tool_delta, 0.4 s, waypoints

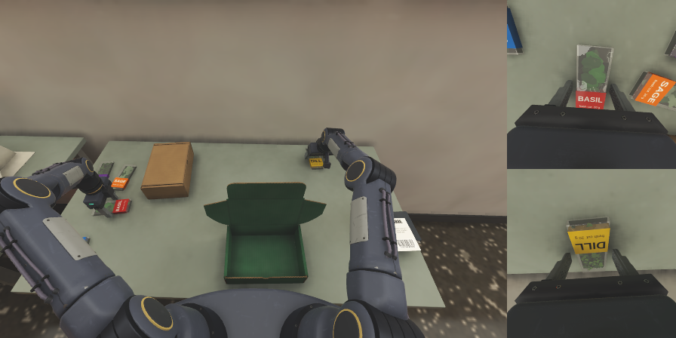R 294 765 718, -2 91 42, -100 0 -6, 78. L -563 769 451, 1 100 0, -12 0 99, 71. Base. Head 0 50. Camera 1588, 0 77 64, 100 0 0

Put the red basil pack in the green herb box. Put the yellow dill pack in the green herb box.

R500499505500500500478 L501500504500500499485 B500500500
